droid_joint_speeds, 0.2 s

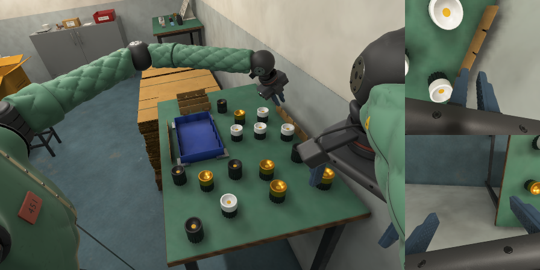R joints 112 67 -93 115 -75 102 -130, 655 -380 317, 0 0 -100, 0 100 0, 110. L joints 93 33 -94 83 72 -69 -40, 1001 148 132, 45 -2 -89, 89 -5 46, 14. Torso joints 577. Base. Camera 396 -490 638, 29 74 -61, 89 -44 -12

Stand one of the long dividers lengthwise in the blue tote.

[-0.01, 0.00, 0.00, 0.01, -0.01, -0.01, 0.00, 0.00, -0.15, -0.03, 0.00, -0.13, 0.00, 0.48, -0.63, 0.87, 0.006, 0.000, 0.000, 0.00]
